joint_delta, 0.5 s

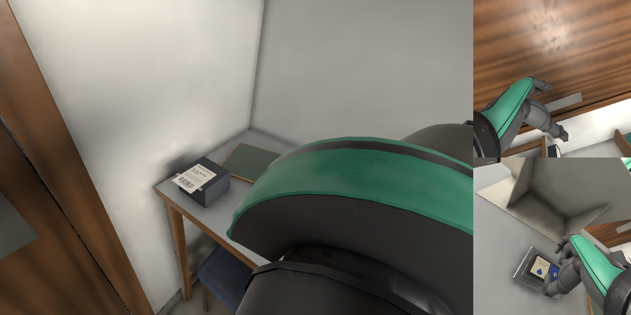R joints 59 136 -127 59 -29 99 -3, -216 -624 975, 0 -1 -100, 20 98 -1, 32, tips 16 15 108, 16 79 109, 6 43 73, -10 41 64, -22 40 56. L joints -31 13 30 137 122 -48 27, 345 221 1103, 21 -91 36, -98 -19 8, 96, tips 15 12 123, 21 -106 124, 4 -106 125, -13 -107 122, -28 -104 102. Torso joints 280. Base. Head -60 33. Camera 83 -77 1351, 37 -73 -58, -86 -50 8

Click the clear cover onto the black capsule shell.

R501502502497502506497501t500499502i500502502m500500504r500500502l500500504 B500500500 E501500
